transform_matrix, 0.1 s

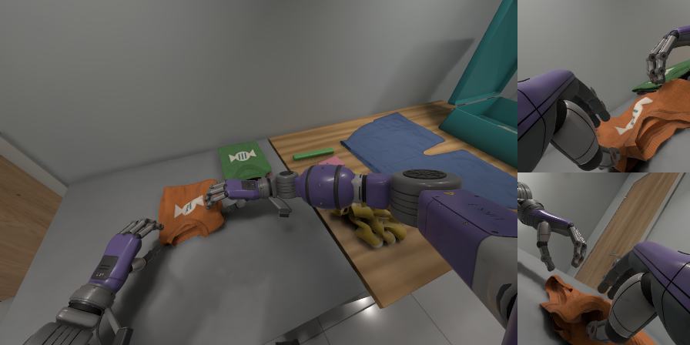R 469 51 832, 2 74 -67, 6 67 74, 39, tips 15 20 125, 21 74 126, 4 74 125, -13 74 122. L 401 207 841, 62 -25 -74, -73 17 -66, 36, tips 15 -21 124, 21 -73 125, 4 -73 125, -13 -73 122. Base. Head -11 47. Camera 174 -16 1283, 67 -14 -73, -20 -98 0
right matrix: -0.998 0.065 0.019 0.469 0.057 0.665 0.744 0.051 0.036 0.744 -0.667 0.832; gripper: 0.039; thumb: 0.015 0.020 0.125; index: 0.021 0.074 0.126; middle: 0.004 0.074 0.125; ring: -0.013 0.074 0.122
left matrix: -0.288 -0.730 0.620 0.401 -0.955 0.166 -0.248 0.207 0.078 -0.663 -0.745 0.841; gripper: 0.036; thumb: 0.015 -0.021 0.124; index: 0.021 -0.073 0.125; middle: 0.004 -0.073 0.125; ring: -0.013 -0.073 0.122
base: 0.000 0.000 0.000
head: -0.199 0.821

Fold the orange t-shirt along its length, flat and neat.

right matrix: -0.998 0.064 0.018 0.469 0.056 0.665 0.744 0.041 0.036 0.744 -0.667 0.835; gripper: 0.040; thumb: 0.015 0.019 0.125; index: 0.021 0.073 0.126; ring: -0.013 0.075 0.122
left matrix: -0.280 -0.723 0.632 0.398 -0.959 0.175 -0.225 0.213 0.052 -0.669 -0.742 0.848; gripper: 0.038; ring: -0.013 -0.074 0.122
head: -0.197 0.821
